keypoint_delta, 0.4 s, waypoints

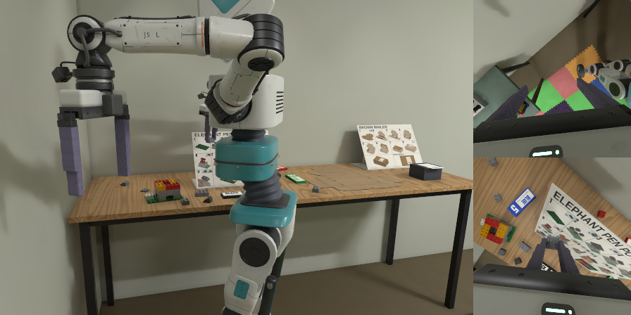R -128 229 1613, -9 99 11, 73 -1 68, 31. L -256 165 606, 0 100 0, 27 0 96, 128. Base. Camera 1257, 0 20 98, 100 -1 0

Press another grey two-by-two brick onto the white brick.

R399553424514499481466500489 L500500500
